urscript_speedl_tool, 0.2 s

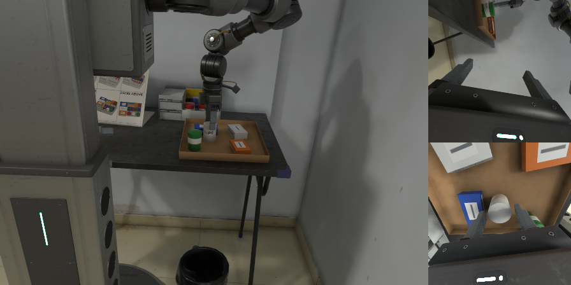R 9 398 1069, 0 100 0, 23 0 -97, 63. L -264 368 748, 94 9 33, 19 -94 -29, 110. Base. Camera 1193, 2 41 91, 100 -6 0

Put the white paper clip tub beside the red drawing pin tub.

speedl(in_tool([0.000, 0.000, 0.000, 0.00, 0.00, 0.00]), a=5) # right
rq_move(117) # right
speedl(in_tool([0.000, 0.000, 0.000, 0.00, 0.00, 0.00]), a=5) # left
rq_move(0) # left
set_base([0.000, 0.000, 0.00])
